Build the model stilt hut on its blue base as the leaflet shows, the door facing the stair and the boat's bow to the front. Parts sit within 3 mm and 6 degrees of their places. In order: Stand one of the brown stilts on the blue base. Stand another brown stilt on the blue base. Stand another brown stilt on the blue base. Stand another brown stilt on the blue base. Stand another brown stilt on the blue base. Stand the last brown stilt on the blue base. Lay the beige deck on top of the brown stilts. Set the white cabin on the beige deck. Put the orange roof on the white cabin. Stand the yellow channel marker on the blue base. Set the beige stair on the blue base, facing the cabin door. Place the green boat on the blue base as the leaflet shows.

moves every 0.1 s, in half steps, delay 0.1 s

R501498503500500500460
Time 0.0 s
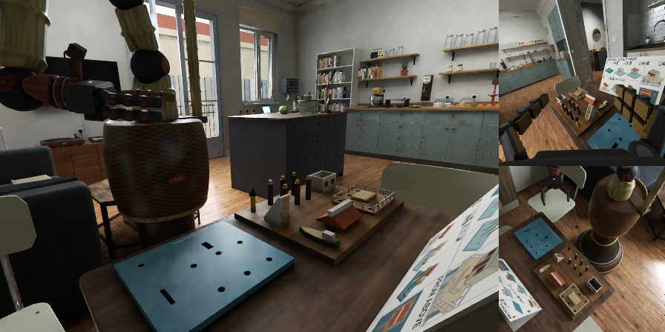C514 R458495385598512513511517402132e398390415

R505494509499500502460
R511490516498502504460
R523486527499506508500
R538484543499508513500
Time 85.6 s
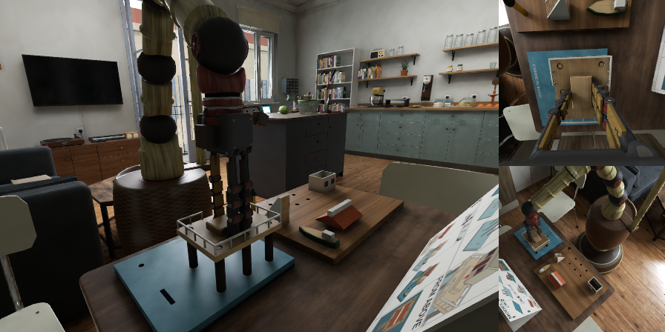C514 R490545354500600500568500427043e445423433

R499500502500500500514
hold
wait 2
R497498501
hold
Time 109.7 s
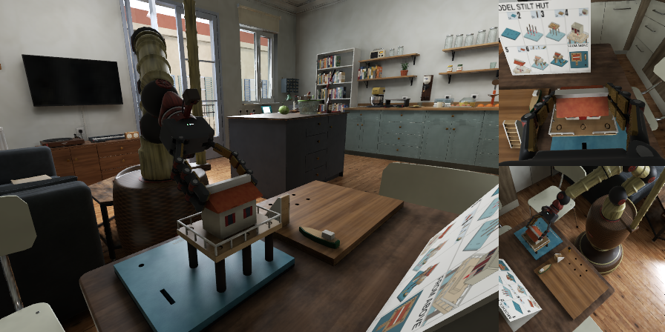C514 R490532354557557440427500431099e416447482

hold
R498496499500500500500
hold
R497496501
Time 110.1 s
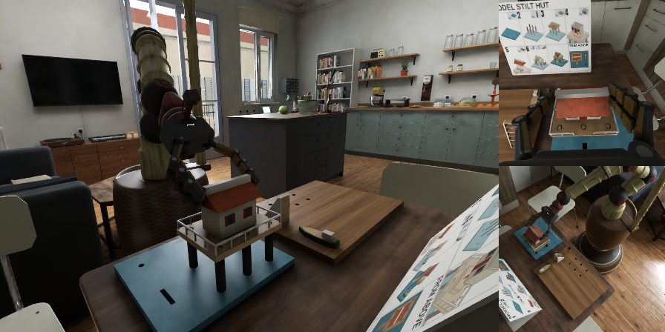C514 R490533354557557440427500431113e416447482

hold
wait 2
R493484506
R489470510
R482454516
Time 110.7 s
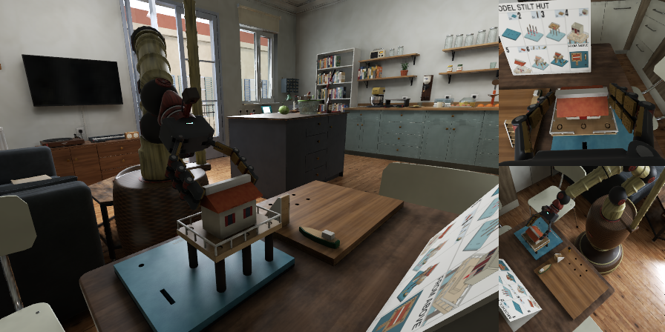C514 R489531355557557440427500431113e415446482

R482448523
R487460536
R496478550502502501460
R502494575504504502460
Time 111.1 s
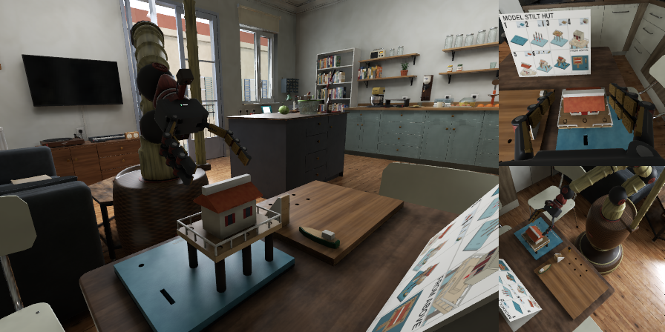C514 R486523360556557440427500432113e413440489

R506494596504504500460
R508498612504504500500
R509498615506506501500
R507498614508506501460
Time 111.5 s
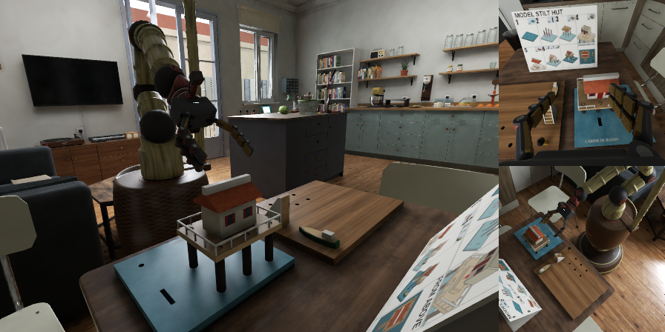C514 R488523380554558439424502435109e406436502

R508500612508506501460
R510506613508506501460
R509514611508506501460
R508536602506504501466
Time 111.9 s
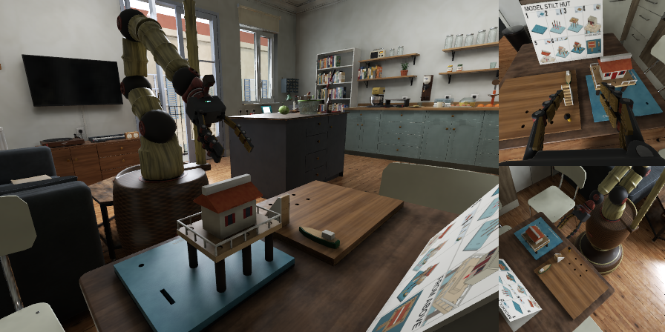C514 R490523404550561439421504439075e395425507

R506558587506504501500
R504578565506504501500
R503586543506504501500
R507578518
